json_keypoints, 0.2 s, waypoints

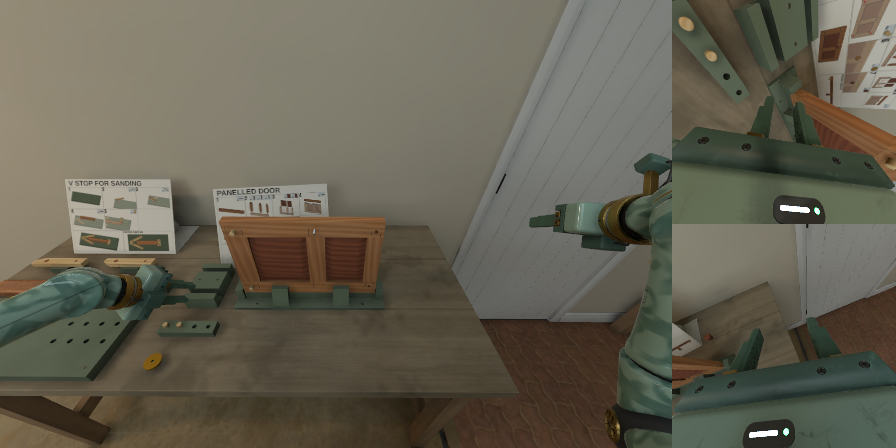R 489 -442 381, 77 -16 -62, -21 -98 0, 62. L 497 394 156, 56 -34 -76, 61 -45 65, 28. Base. Head 0 36. Camera 127 0 646, 81 0 -59, 0 -100 0
{"right": {"points": [397.1, -422.6, 455.4, 497.7, -402.1, 381.0, 480.7, -481.9, 380.7]}, "left": {"points": [429.2, 434.5, 246.8, 511.1, 383.2, 171.7, 482.0, 405.0, 140.4]}, "base": [0.0, 0.0, 0.000], "head": [0.000, 0.629]}

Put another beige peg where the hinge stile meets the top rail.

{"right": {"points": [397.3, -422.8, 455.3, 497.8, -402.3, 380.9, 480.8, -482.1, 380.7]}, "left": {"points": [441.5, 460.2, 233.8, 509.8, 407.7, 146.9, 472.2, 423.0, 121.3]}, "base": [0.2, 0.0, 0.000]}
